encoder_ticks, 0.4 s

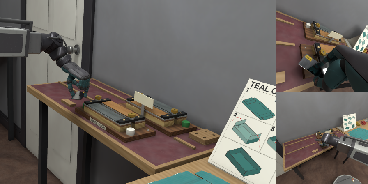R joints -40 83 54 -37 -70 76, 562 307 82, 2 -1 -100, 90 -44 2, 15, tips 15 22 122, 16 71 123, 7 32 70, -8 28 65, -16 31 57. Torso joints 665. Base. Camera 200 -1090 527, 39 88 -28, 92 -38 9
1588,2993,54,1628,1247,2907,15,15,22,122,16,71,123,7,32,70,-8,28,65,-16,31,57,665,0,0,2048

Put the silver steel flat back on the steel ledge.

1568,2972,52,1666,1374,2763,0,16,37,118,17,55,120,7,32,70,-8,28,64,-16,31,57,665,0,0,2048
